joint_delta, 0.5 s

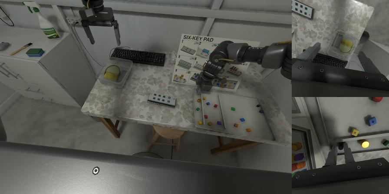R joints 94 28 -122 79 -61 9 53, 588 -289 20, 0 0 -100, -100 1 0, 20. L joints 129 18 -127 80 -75 40 145, 588 235 325, 0 0 -100, 0 100 0, 110. Torso joints 669. Base. Camera 121 7 602, 56 5 -83, 10 -100 0

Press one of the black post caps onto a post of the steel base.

R509504503510492502504480 L500501500501500500501500 B500500500
